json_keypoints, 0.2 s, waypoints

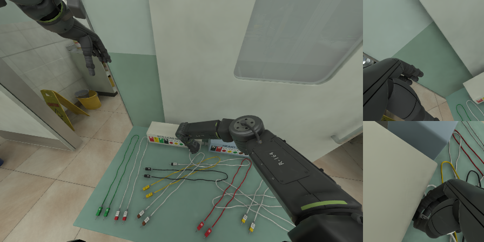R 541 -55 43, 21 26 -94, -24 -92 -31, 6, tips 12 31 104, 19 50 105, 5 50 104, -9 36 47, -19 35 44. L 511 250 552, 0 0 -100, -100 0 0, 81, tips 13 10 103, 18 -89 104, 3 -90 105, -11 -90 102, -24 -88 86. Base. Camera 134 2 694, 70 0 -71, 1 -100 0
{"right": {"points": [514.9, -85.9, 155.8, 543.6, -42.7, 46.8, 537.4, -66.9, 38.7], "thumb": [11.7, 31.2, 103.8], "index": [19.4, 49.9, 104.7], "middle": [4.9, 50.4, 104.1], "ring": [-8.7, 35.9, 47.3], "little": [-18.6, 34.8, 43.6]}, "left": {"points": [511.2, 250.1, 672.4, 460.7, 249.9, 552.5, 561.3, 249.9, 552.3], "thumb": [12.6, 10.4, 103.3], "index": [17.7, -89.0, 104.3], "middle": [3.4, -89.5, 105.2], "ring": [-10.5, -90.1, 102.1], "little": [-23.7, -87.9, 85.7]}, "base": [0.0, 0.0, 0.000]}

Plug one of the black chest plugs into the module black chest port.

{"right": {"points": [523.5, -84.7, 155.9, 551.3, -45.9, 45.3, 545.6, -64.1, 39.3], "thumb": [20.5, 73.2, 74.0], "index": [15.6, 26.0, 92.2], "middle": [3.8, 28.8, 91.3], "ring": [-8.8, 36.1, 47.1], "little": [-18.5, 34.8, 42.5]}, "left": {"points": [511.8, 249.8, 672.2, 461.3, 249.7, 552.3, 561.9, 249.7, 552.2]}, "base": [-0.2, -0.1, 0.000]}
